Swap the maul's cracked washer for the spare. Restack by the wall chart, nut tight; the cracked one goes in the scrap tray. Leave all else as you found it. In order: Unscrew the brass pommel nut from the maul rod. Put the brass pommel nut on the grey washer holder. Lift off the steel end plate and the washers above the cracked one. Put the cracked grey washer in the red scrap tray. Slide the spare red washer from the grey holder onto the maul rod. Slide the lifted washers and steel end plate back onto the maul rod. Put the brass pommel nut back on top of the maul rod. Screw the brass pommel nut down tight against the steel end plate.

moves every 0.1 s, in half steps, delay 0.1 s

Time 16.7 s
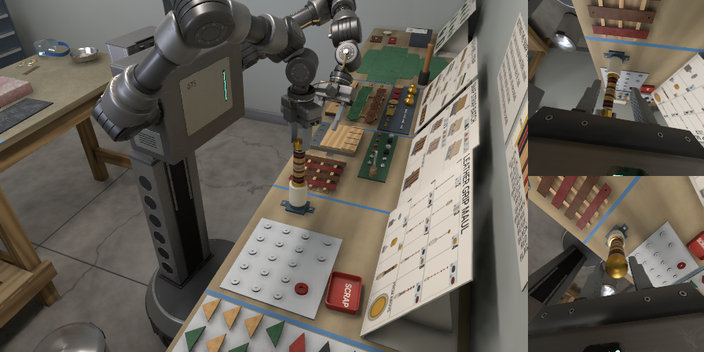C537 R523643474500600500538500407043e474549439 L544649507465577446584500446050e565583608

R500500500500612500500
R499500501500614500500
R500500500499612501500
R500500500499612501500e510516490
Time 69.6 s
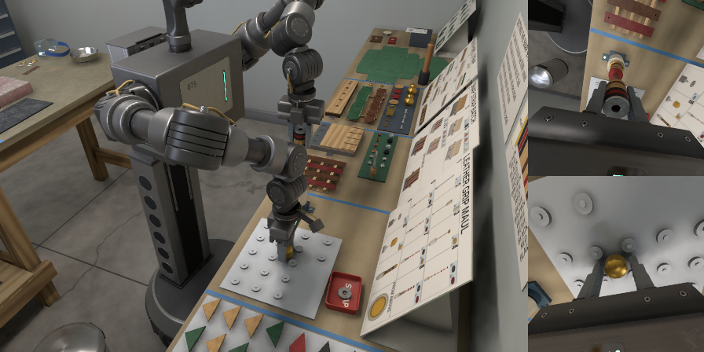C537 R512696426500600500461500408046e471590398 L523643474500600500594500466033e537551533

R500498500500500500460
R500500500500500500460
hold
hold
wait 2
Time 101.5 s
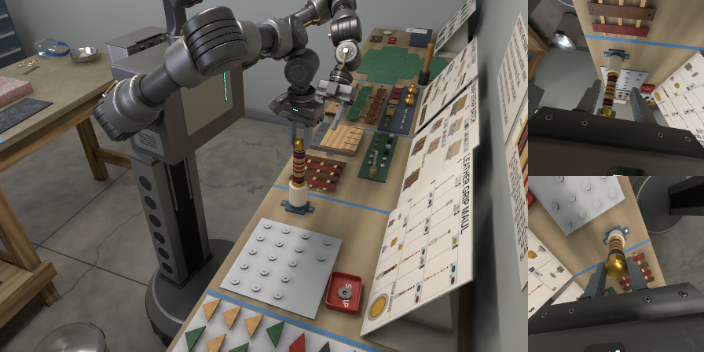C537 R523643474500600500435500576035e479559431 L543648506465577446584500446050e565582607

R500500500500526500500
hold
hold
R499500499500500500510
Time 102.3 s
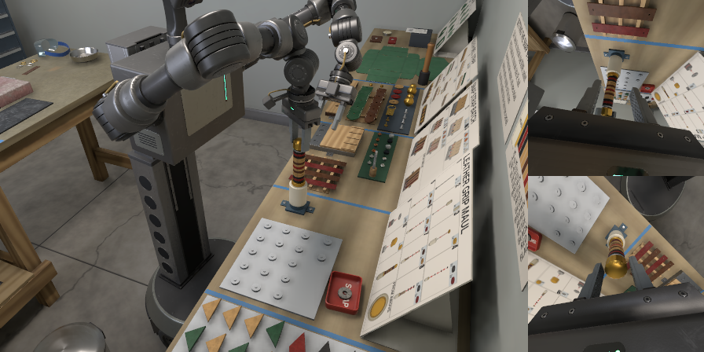C537 R523644474500600500451500587044e480560431 L543648506465577446584500446050e565582607

R500500500500454500500
R499500501500414500500e492484511
R499500501500396500500
R500498500500392500500
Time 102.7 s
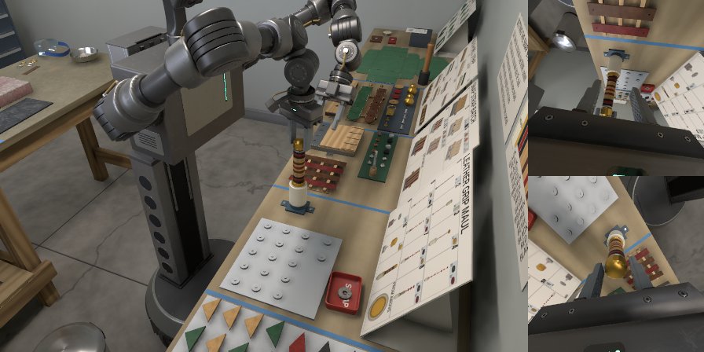C537 R523644474500600500420500560044e478558432 L543648506465577446584500446050e565582607

R500500500500390500500
R500500500500392500500e489478514
R500500500500392500500
R500498500500392500500
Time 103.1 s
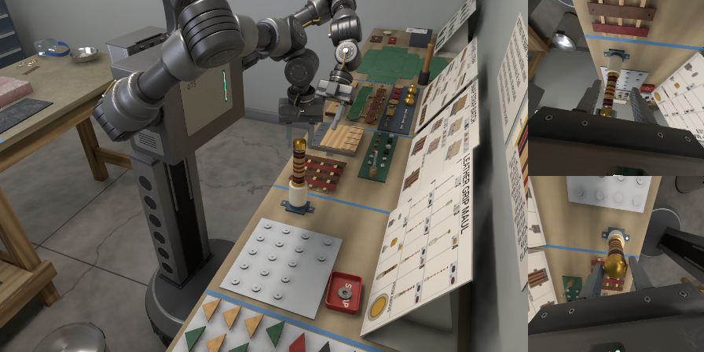C537 R523644474500600500401500484044e477554435 L543648506465577446584500446050e565582607

R500498500500392500500
R500500500501390499500e488480516
R500500500501390499500
R499500499500392500500
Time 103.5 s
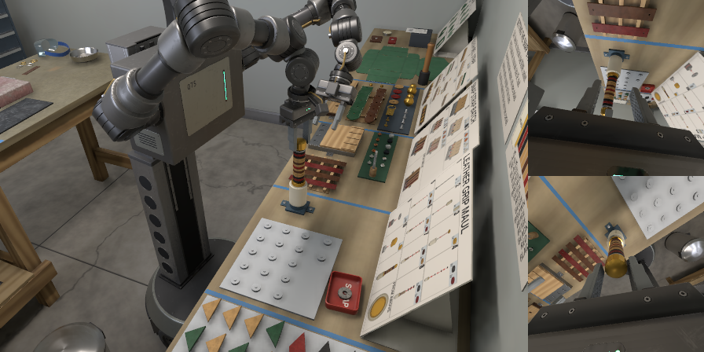C537 R523644474500600500444500417044e474550438 L543648506465577446584500446050e565582607

R499498499500390500500
R500500500500390500500
R500500500500390500500e488480521
R500500500500392500500
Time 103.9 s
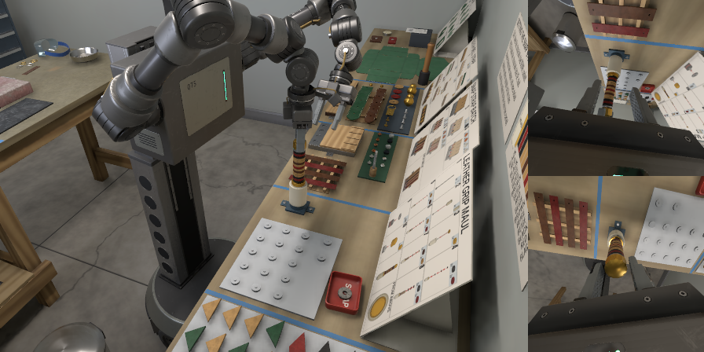C537 R523644474500600500521500402044e473547442 L543648506465577446584500446050e565582607

R499498501501392499500
R499500501501390499500
R500500497500390500500e489484523
R500500497500398500500
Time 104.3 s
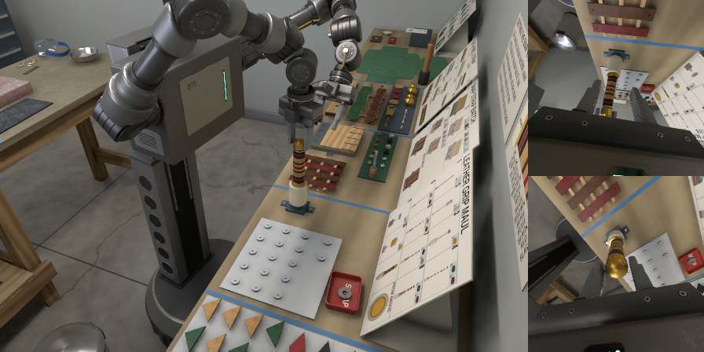C537 R523644474500600500585500447044e471543446 L543648506465577446584500446050e565582607

R500498500500436500500
R499498501500478500500
hold
R500500500500500500460
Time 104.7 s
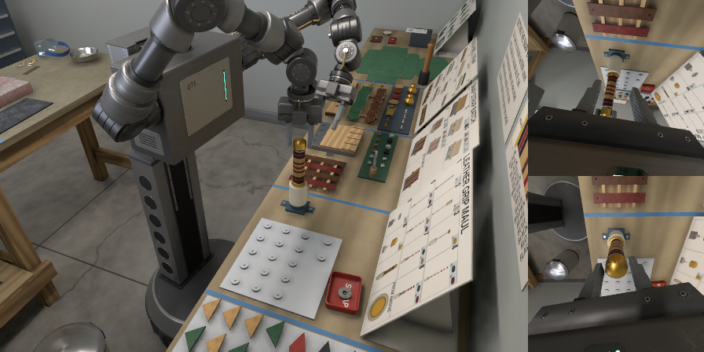C537 R523643474500600500599500483044e470542448 L543648506465577446584500446050e565582607

R500500500500500500460
R500500500500500500460
R500500500500500500462
hold
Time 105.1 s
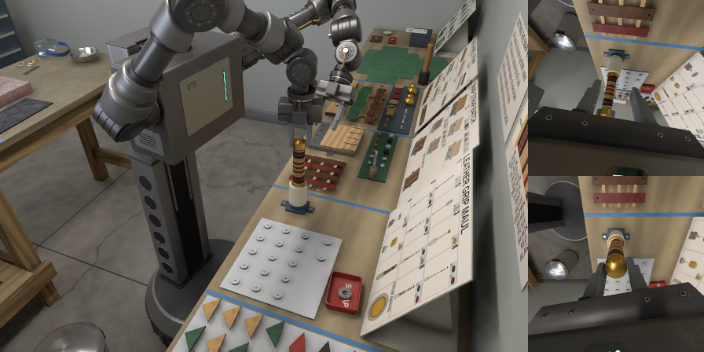C537 R523643474500600500599500483034e470542448 L543648506465577446584500446050e565582607

hold
R499500499500508500500
R499500499500546500500
R500500500500586500500
R500500500500606500500e508512483
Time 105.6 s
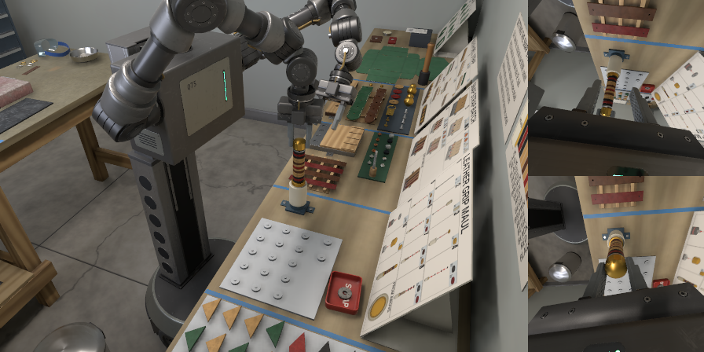C537 R523643474500600500592500462034e471544446 L543648506465577446584500446050e565582607

R500500500500608500500
R500500500500608500500
R500500500500610500500
R500500500500610500500e508514483
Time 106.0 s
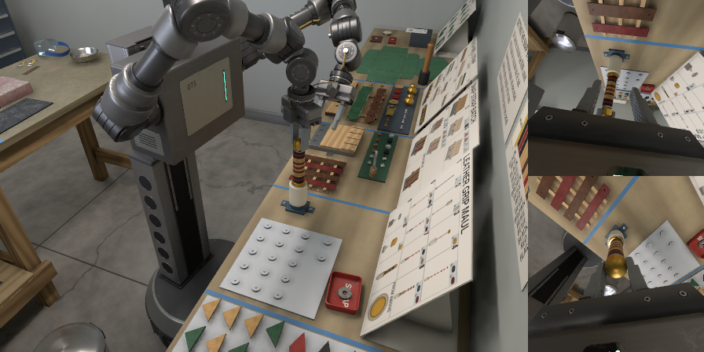C537 R523643474500600500537500407034e473547441 L543648506465577446584500446050e565582607

R499500499500610500500
R497500500500608500500
R499500501500610500500
R500500500500608500500e510514490
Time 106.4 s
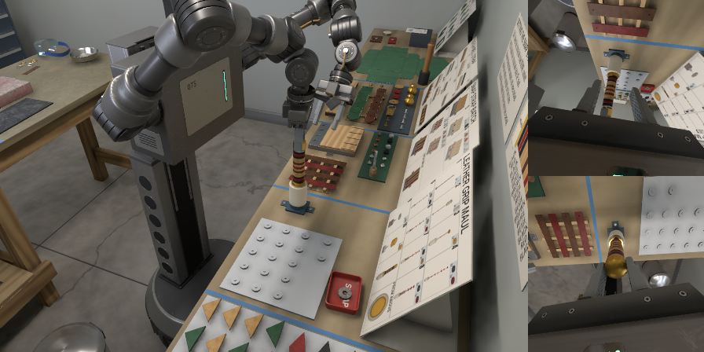C537 R523643474500600500458500409034e475551437 L543648506465577446584500446050e565582607

R500500500500608500500
R499500501500610500500
R499500501500610500500
R500500500500610500500e510516490
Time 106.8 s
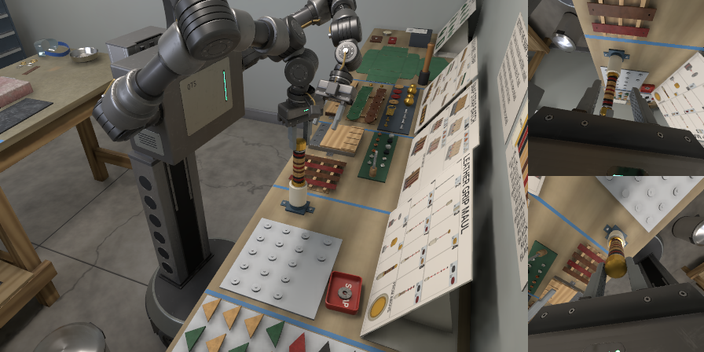C537 R523644474501600500406500467034e477554434 L543648506465577446584500446050e565582607

R500500500501610501500
R500500500501610501500
R500500500500610500500e510516490
R500500500500612500500
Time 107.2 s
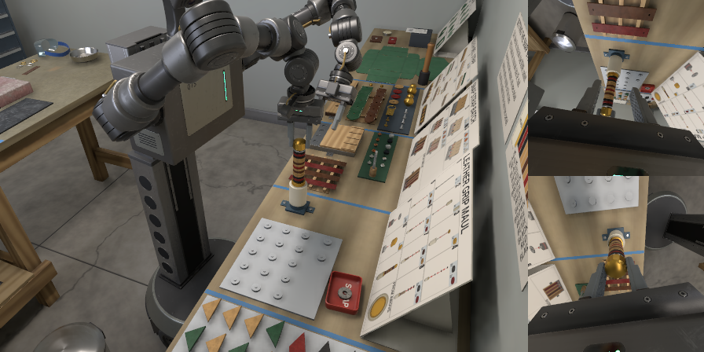C537 R523644474500600500410500543034e479558432 L543648506465577446584500446050e565582607

R499502501500608500500
R499502499500568500500
R499502499
R499502499500508500500
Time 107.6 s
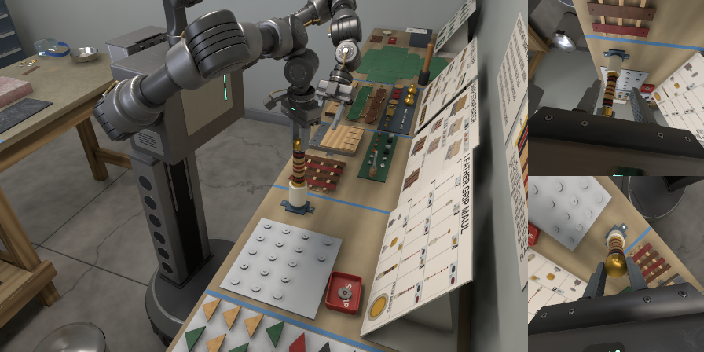C537 R523644474500600500449500586035e480560430 L543648506465577446584500446050e565582607

hold
hold
R500502500500502500526
hold
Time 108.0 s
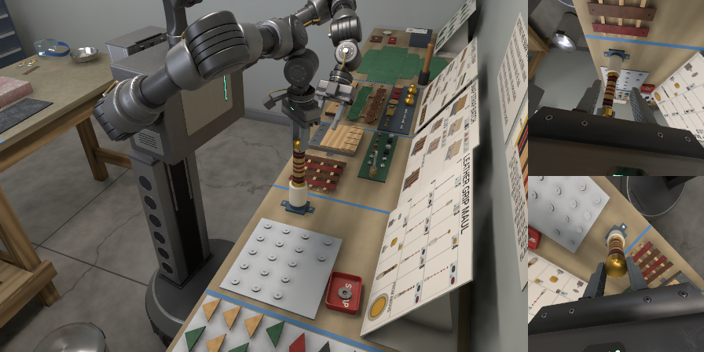C537 R523644474501600500450500587034e480560430 L543648506465577446584500446050e565582607

hold
hold
hold
hold
R499496499
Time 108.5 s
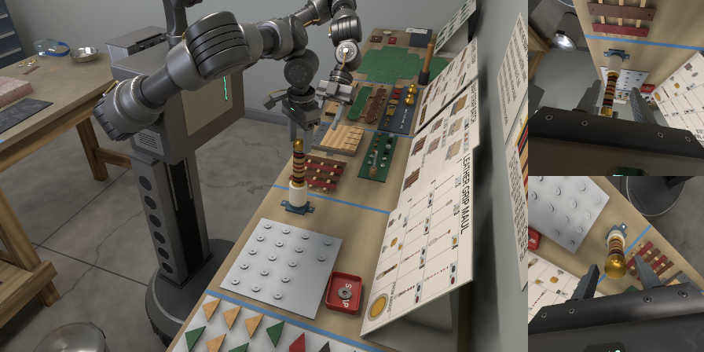C537 R523644474501600500451500587060e480561430 L543648506465577446584500446050e565582607

R499480499e489482509
R499460499e475460517
R493436496e461444520
R483420489e454444511
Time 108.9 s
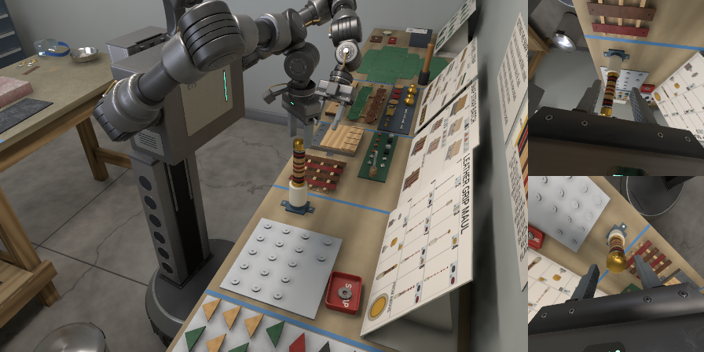C537 R523636474500600500451500587060e475553433 L543648506465577446584500446050e565582607

R458436471e446458478
R434462450
R424482438
R425490439
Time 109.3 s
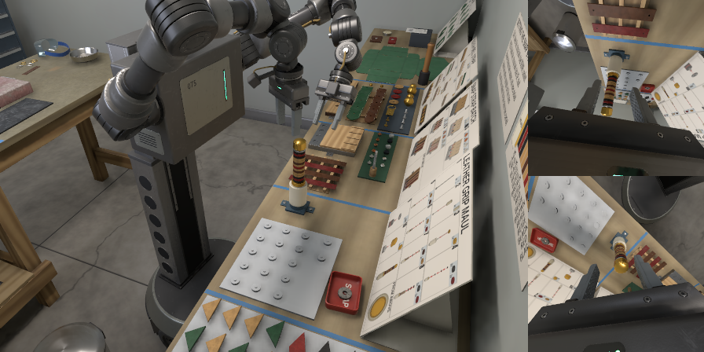C537 R511626465501600500451500587060e462547424 L543648506465577446584500446050e565582607

R438494454
R457494470
R477496486
R493500496
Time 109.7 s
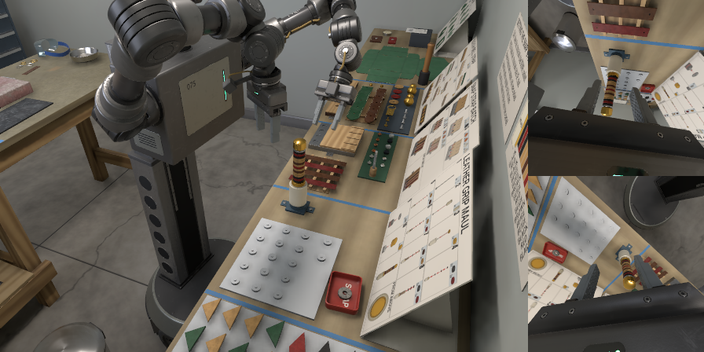C537 R501625458501600500451500587060e454547415 L543648506465577446584500446050e565582607

hold
hold
hold
hold
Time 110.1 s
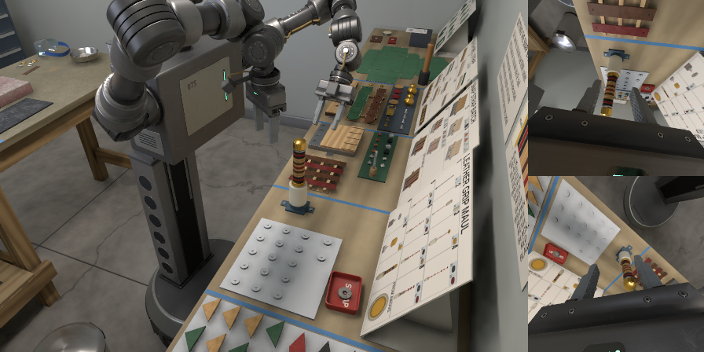C537 R501625458501600500451500587060e454547415 L543648506465577446584500446050e565582607

hold
hold
hold
hold
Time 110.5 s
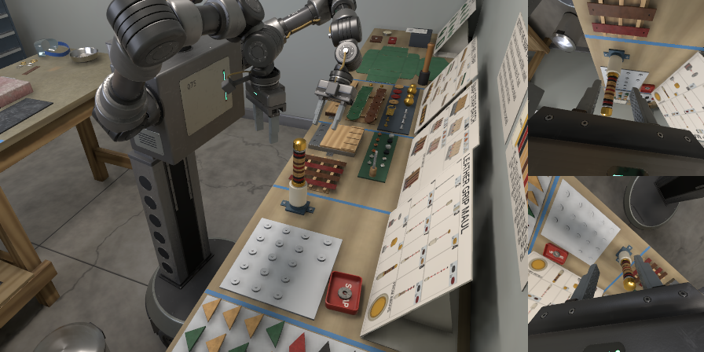C537 R501625458501600500451500587060e454547415 L543648506465577446584500446050e565582607

hold
hold
hold
hold
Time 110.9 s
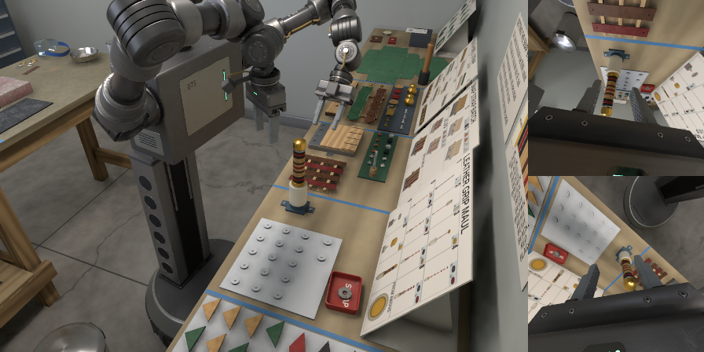C537 R501625458501600500451500587060e454547415 L543648506465577446584500446050e565582607

done
